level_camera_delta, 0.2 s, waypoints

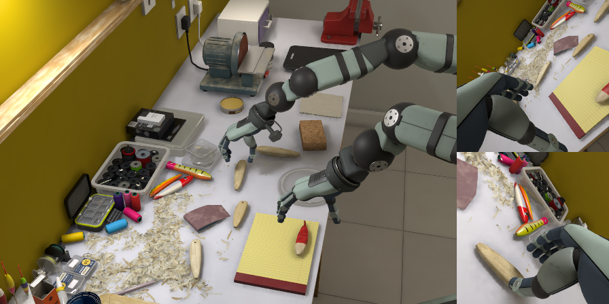R 0 858 1130, -1 100 0, -99 -1 15, 43, tips 13 12 104, 18 67 105, 3 67 105, -10 67 102. L 131 736 786, 0 100 0, 97 0 -26, 81, tips 13 10 103, 18 -89 104, 3 -89 105, -11 -90 102. Camera 920, -2 60 80, 100 3 0

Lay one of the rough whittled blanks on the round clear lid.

R500543501501500499501t500500500i500500500m500500500r500501500 L500500501500500500500
